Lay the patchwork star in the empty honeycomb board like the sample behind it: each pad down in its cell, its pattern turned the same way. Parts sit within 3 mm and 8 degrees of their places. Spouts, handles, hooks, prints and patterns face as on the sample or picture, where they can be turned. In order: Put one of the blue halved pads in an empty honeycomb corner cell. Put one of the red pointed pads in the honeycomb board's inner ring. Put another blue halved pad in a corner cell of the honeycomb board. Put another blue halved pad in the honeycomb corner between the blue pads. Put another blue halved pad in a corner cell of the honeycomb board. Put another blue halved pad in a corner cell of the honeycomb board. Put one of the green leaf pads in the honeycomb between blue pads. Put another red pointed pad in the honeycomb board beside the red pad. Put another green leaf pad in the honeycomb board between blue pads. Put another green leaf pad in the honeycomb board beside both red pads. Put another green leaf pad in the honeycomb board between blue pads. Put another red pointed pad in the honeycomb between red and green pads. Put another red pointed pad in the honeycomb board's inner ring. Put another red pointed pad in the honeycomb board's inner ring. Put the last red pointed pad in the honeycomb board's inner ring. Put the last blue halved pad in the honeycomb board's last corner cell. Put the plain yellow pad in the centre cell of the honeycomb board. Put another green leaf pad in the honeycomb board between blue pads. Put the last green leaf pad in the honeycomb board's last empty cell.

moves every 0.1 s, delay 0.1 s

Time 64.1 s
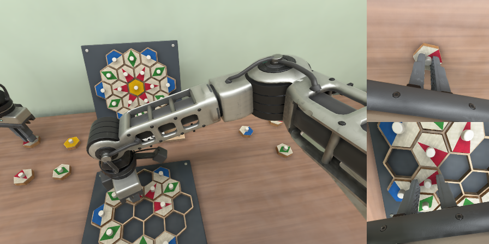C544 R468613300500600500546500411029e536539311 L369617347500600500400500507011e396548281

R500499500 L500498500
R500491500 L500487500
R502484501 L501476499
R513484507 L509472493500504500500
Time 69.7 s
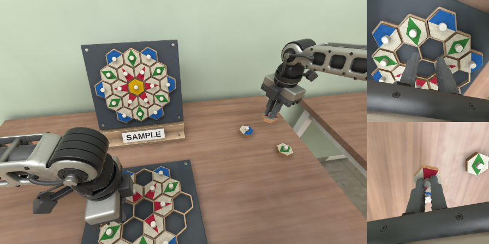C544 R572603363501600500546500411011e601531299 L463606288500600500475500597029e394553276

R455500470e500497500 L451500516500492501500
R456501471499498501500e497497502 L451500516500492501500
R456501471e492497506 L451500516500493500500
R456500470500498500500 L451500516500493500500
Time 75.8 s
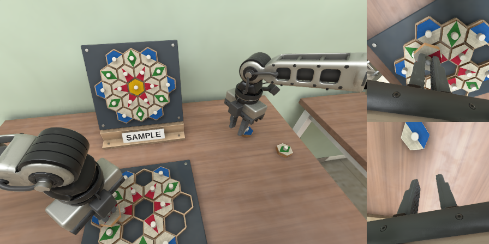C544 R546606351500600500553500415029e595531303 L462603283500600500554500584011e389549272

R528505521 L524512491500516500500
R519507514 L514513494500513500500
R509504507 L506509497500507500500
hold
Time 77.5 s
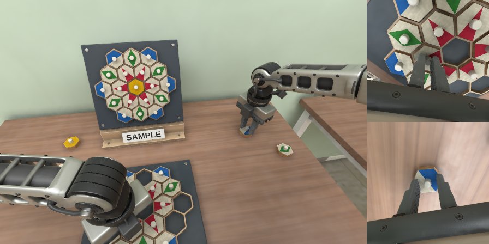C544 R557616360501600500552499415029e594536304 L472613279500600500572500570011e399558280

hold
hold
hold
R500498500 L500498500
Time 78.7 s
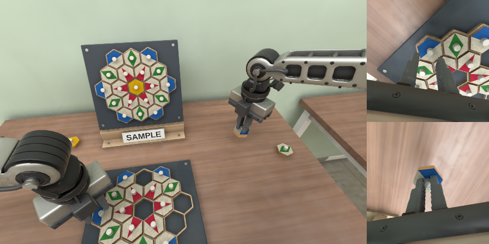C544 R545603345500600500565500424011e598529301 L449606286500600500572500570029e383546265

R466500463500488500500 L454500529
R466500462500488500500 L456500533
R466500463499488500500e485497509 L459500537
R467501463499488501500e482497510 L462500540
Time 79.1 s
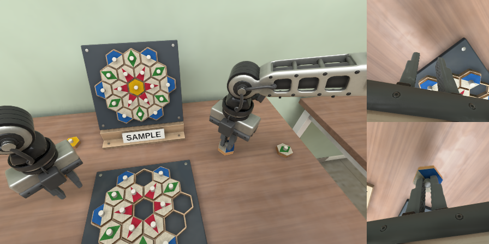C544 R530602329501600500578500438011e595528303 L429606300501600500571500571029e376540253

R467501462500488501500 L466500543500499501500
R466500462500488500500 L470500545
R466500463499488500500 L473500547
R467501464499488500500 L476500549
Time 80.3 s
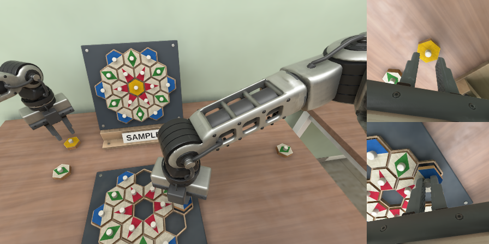C544 R500608294501600500597499476011e566532313 L405609345501600500569500572029e389543275

L501500500
R500500500
hold
R500503500 L500505501
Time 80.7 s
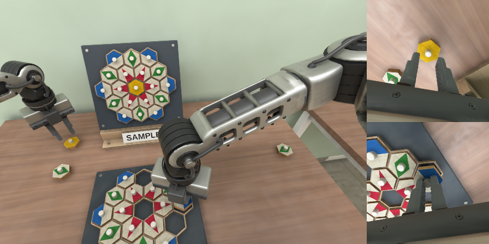C544 R500608294501600500597500476011e566532313 L405609345500600500570500572029e389543275

R500507500500501500500 L501515501
R500511500 L502520501
R500512500 L501517500
R500509500 L500511500
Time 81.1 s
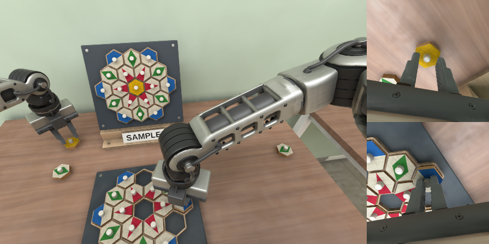C544 R500612294501600500597499475011e565534313 L405615345500600500569500572029e390545276

hold
hold
R500500500500500500518 L500500500500500500471
hold
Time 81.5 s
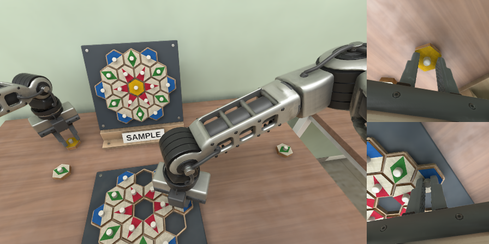C544 R500613294501600500597499475011e565535313 L405617345500600500569500572026e391546276

hold
hold
R500499500 L500498500
R500491500 L500487500
R502484501 L500475498
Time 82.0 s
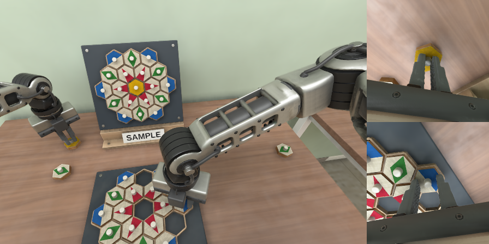C544 R500613294501600500597499475029e565535313 L405617345500600499569500572011e391546276

R516484508500502500500 L502469487500499500500
R532487516500503500500 L504472473500497500500
R542492522500504501500 L508482460500496500500
R545498523499505500500 L512492453500495500500
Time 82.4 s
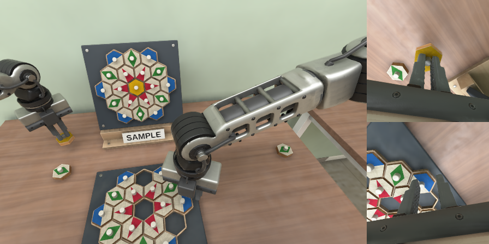C544 R507607298500600500596500473029e574531312 L406605339500600500568500573011e385541270

R546500524499505499500 L516498450499495499500
R547501524500505499500 L519501451499495499500
R547500524501506500500e538493475 L524501453499494500500
R546500524501506500500e535494474 L529501456499495500500
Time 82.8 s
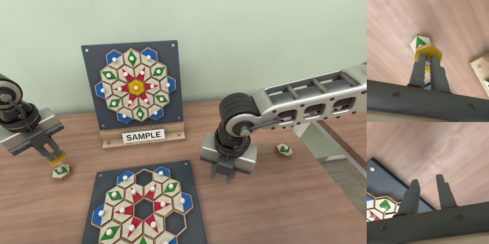C544 R527606309500600499594500466029e595529303 L413603318500600500562500578011e377539255

R546500524500505500500 L534501459499495499500
R546500524500505499500 L538501463499495499500
R546500524500505499500 L542501469500495500500e504502511
R546501524500505500500 L546501475500495500500
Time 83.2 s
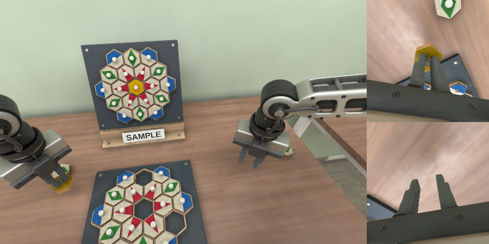C544 R548606320500600500591500458029e610528291 L428602300500600500556500583011e375539251

R546500524500505500500 L549500482500495500500
R546500524500505499500 L550500486499495499500
R544501523500505499500 L551500491499494499500
R541502521500505500500 L552501495500494500500
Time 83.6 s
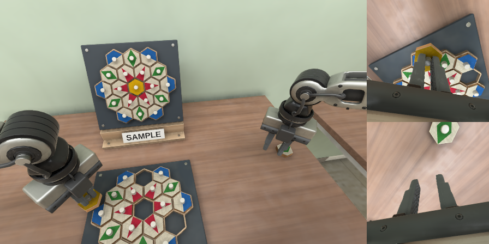C544 R568606331500600500587500451029e617528283 L449602291500600500550500587011e382543264

R532505517500505500500e502498496 L550503499500495500500
R521507512501504500500 L545507501500495499500
R510505506 L532512502500496499500
R503502501500501499500 L519514502500497500500
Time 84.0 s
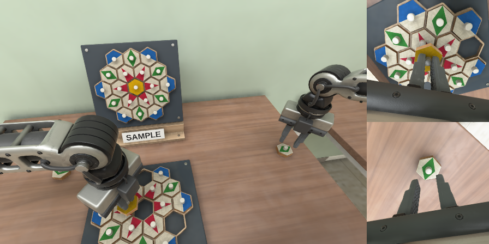C544 R582608338500600500583500445029e618528281 L471604290500600500542500591011e399550282

L509510501
hold
hold
hold
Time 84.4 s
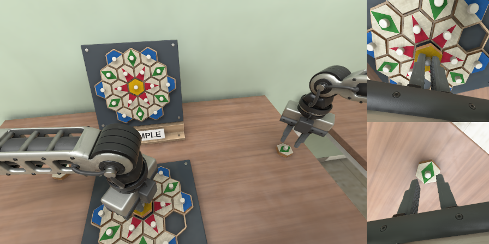C544 R583608339500600500583500444029e618529281 L476608291500600500540500592011e404554285

hold
R500510500 L499504500
R501520500 L499509500
R501520500 L500512500
R500514501 L500511500
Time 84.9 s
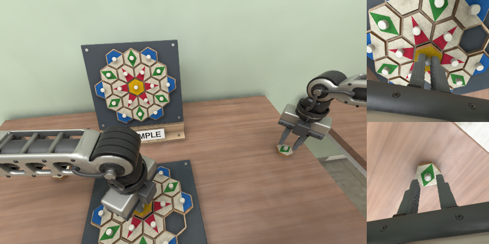C544 R584613339500600500583499444029e618530282 L476610290500600500540500592011e404554285

R500507500 L500508500
R500502500
hold
R500500500500500500471 L500501500500500500518
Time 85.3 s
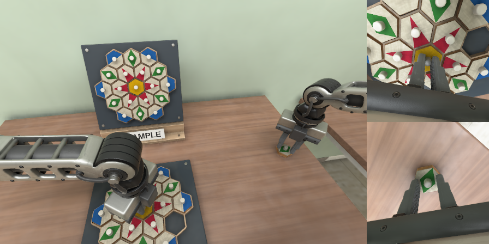C544 R584616339500600500583500444029e617531283 L476613291500600500540500592011e404556284

hold
R500500500
hold
R500498500 L500498500
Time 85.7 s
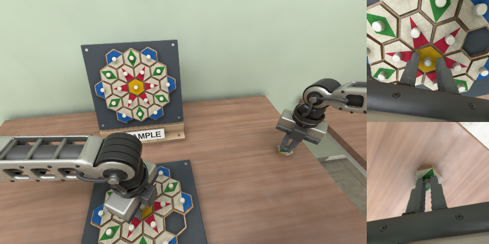C544 R584616339500600500583499444011e617531283 L476613290500600500540500592029e404556284

R500487500 L500491500
R498475499 L497484501
R488470493500503500500 L483483507
R477472485500507500500 L467487514
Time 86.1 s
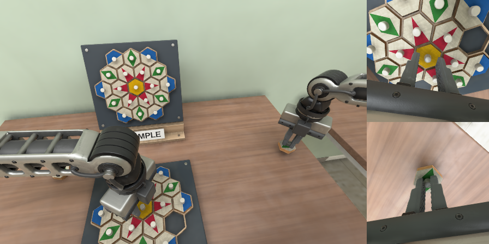C544 R582609338500600500582500443011e618530281 L474608291500600500540500592029e403554284

R465481479500509500500 L457493518
R458492474499510500500 L453498520
R455499472499511500500e492497512 L451500520
R454500472500511501500e489496515 L451500521
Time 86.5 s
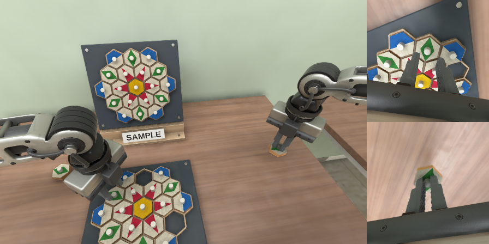C544 R567602328501600500574499432011e618528281 L455606299500600499540500592029e390548274

R454500472500511501500e486496518 L452500521
R455500472500512500500 L452500520
R455500472500512500500 L452500520500501500500
R455500471499511500500 L452500520
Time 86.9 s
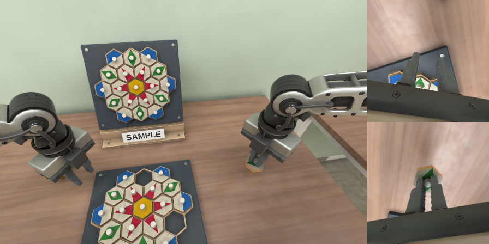C544 R546602315501600500561500421011e612526289 L433606308500600499540500592029e380543262

R455500472499511500500 L454501519
R455500472500512501500 L457502518e495492491
R455501472500512501500 L467505514e497494495
R455500472500511501500 L478507510e499499498
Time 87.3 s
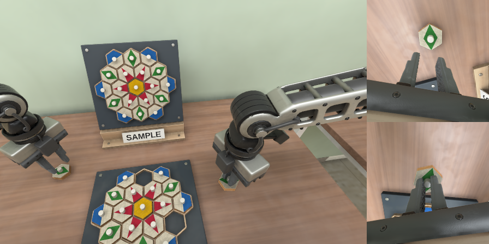C544 R526602302500600500546500411011e598527301 L414607316501600499540500591029e377540255

R455500472500511500500 L489506504e500502499
R455501472500512500500
R457503474500512500500 L500500500
R461506476500511501500
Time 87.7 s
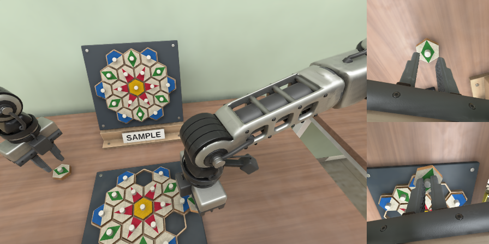C544 R506603290501600500531500405011e575530312 L409609318500600499541500591029e377540255

R472511483500510501500
R484514490500508501500e479510501
R493510495
R498503499500501500500
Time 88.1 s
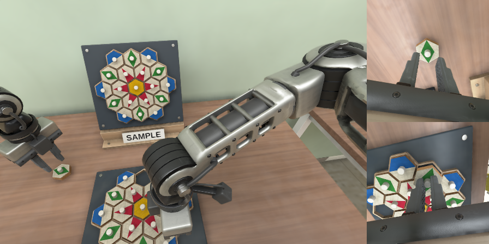C544 R496608283500600500518500402011e559535314 L410609318500600499541500591029e377540255

hold
hold
R500503501500499500500 L500506500
R500507501 L500512500
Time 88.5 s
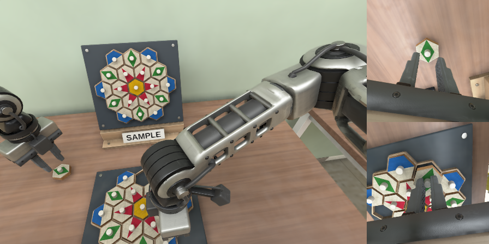C544 R495608283500600500518500402011e558535314 L409609318500600500541500591029e377540255

R500508500 L501514500
R500508500 L501513500
R500508500 L500511500
R500507500 L500510500
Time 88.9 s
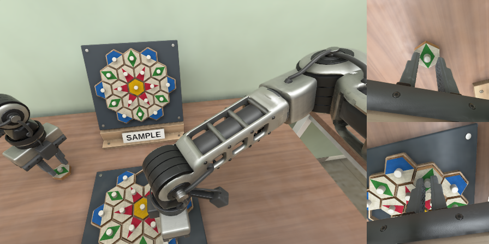C544 R495612283500600500518500402011e558537314 L410615318500600499541500591029e377542256

R500504500 L500506500
hold
hold
R500500500500500500518 L500500500500500500471
hold
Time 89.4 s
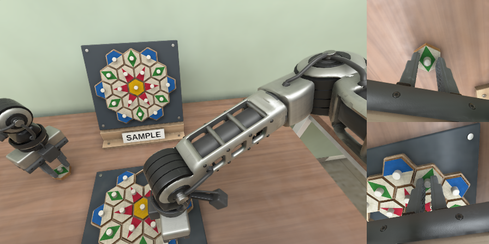C544 R495613283500600500518500402011e558539314 L410617318500600499541500591029e378543256

hold
hold
R500499500 L500497500
R500492500 L500486500
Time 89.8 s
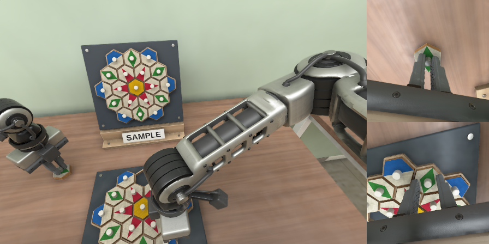C544 R495613283500600500518500402029e558539314 L410617318500600499541500591011e378543256

R502484501 L501475500501501500500
R515483506 L506473499500506500500
R529486512500500500540 L514476498500511500500
R537489516500500500540 L523483498500515500500
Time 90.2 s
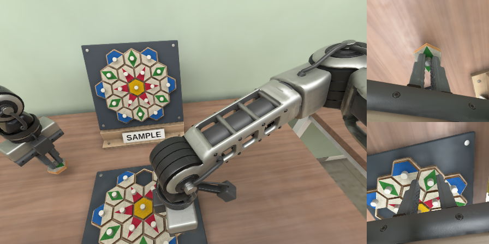C544 R500607285500600500518500402029e562535314 L412607318500600500546500589011e377541255

R541491517500500500540 L529490497500517500500
R542491518500500500540 L532495497499518500500
R541491517500500500533e547486480 L533498497500518500500
R539490516 L534500496500518500500
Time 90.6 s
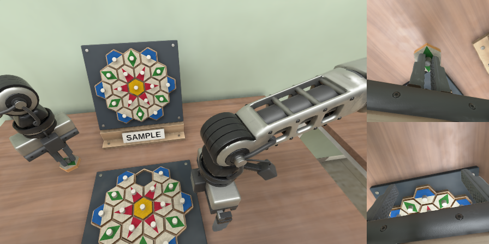C544 R518603293499600500518500402110e584530309 L425603316500600500568500574011e379540259

R536489515 L533500496500518500500
R529491513 L533500497500518500500e511499519
R521494509500501499500 L533500496500517500500e513499520
R511497505 L533500496500517500500
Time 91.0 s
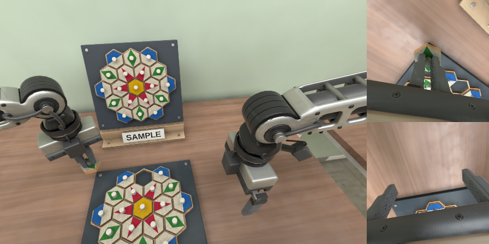C544 R532598299499600500518500402110e601525299 L439602315500600500585500552011e383541268

L533500496500518500500
L533501497500518500500
R500500500 L533500497500518499500
L533501497500518499500
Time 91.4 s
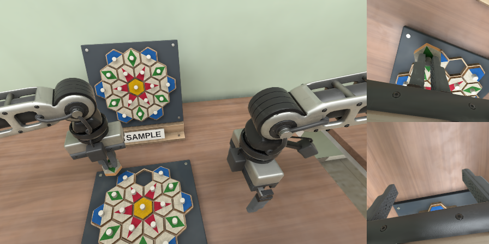C544 R534598300500600500517500401110e604525297 L454603313500600500596500526011e391542277

L533502497500517500500
L531505497500517500500
L527508497500518500500
L518511497500515500500
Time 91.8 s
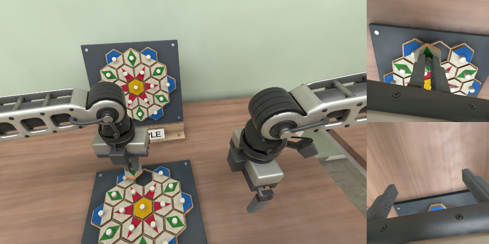C544 R534598300500600500517500401110e604525297 L468604312500600500600500499011e400544285

L510512499500512500500
L504508500
L501502500500502500500
L500500500
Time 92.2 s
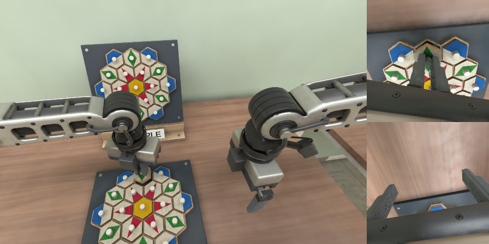C544 R534598300500600500517500401110e604525297 L472608311500600500599500484011e405546288

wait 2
L500503499500499500500
L500506499
L500508500
L500508500
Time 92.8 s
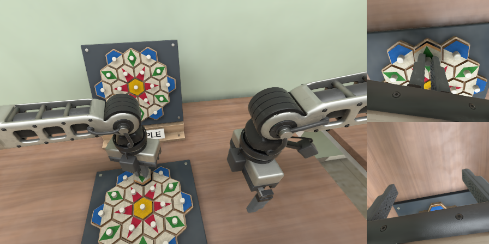C544 R534598300500600500517500401110e604525297 L473610311500600500599500485011e405547288

L501507500
L500507500500500500518
L500505500
hold
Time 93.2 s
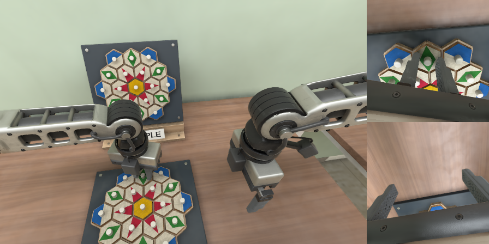C544 R534598300500600500517500401110e604525297 L473613311500600500599500485029e405549288

hold
L500498500
L500491500
L497484500500499500500
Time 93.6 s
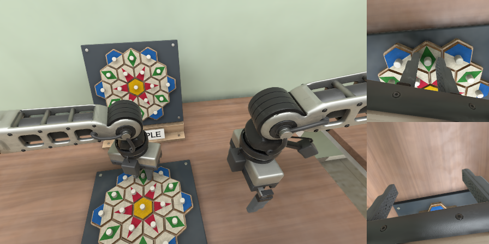C544 R534598300500600500517500401110e604525297 L473612311500600500599500485029e405549288

L484483498
L469486496500499500540
L460488494500498500540
L457489493499497500540
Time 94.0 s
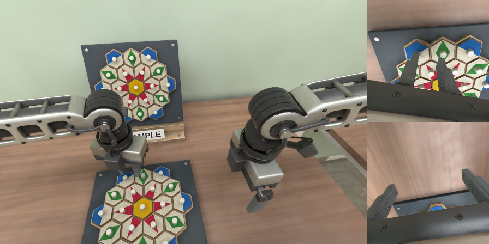C544 R534598300500600500517500401110e604525297 L463606310500600500599500487046e399545284

L457488493500498500540
L457486493500498500539
L457485494500498500500
L458484494499497500500
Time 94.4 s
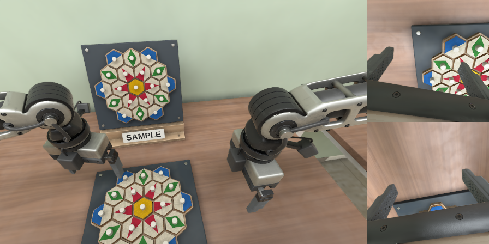C544 R534598300500600500517500401110e604525297 L444600307500600500600500491110e385540270

L460483494499497501500
L464483495500498501500
L471486496500498500500
L479490497
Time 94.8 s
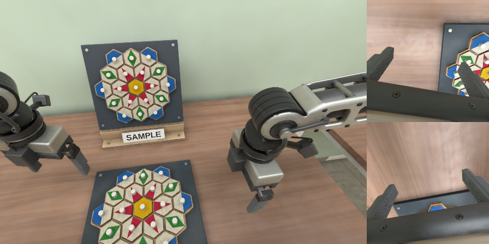C544 R534598300500600500517500401110e604525297 L427592304500600500600500494110e376535255

L489495498
hold
hold
hold
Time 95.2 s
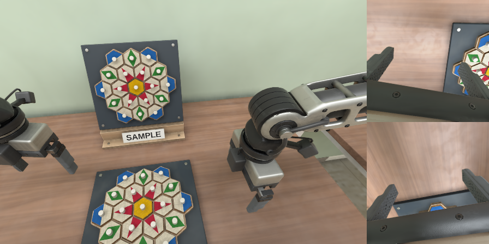C544 R534598300500600500517500401110e604525297 L423590303500600500600500495110e374534250

hold
hold
hold
hold
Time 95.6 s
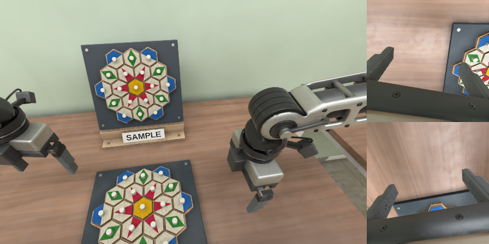C544 R534598300500600500517500401110e604525297 L423590303500600500600500495110e374534250

hold
hold
hold
hold
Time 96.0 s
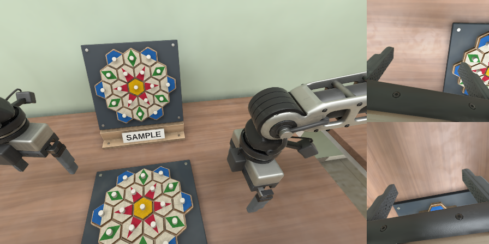C544 R534598300500600500517500401110e604525297 L423590303500600500600500495110e374534250

done
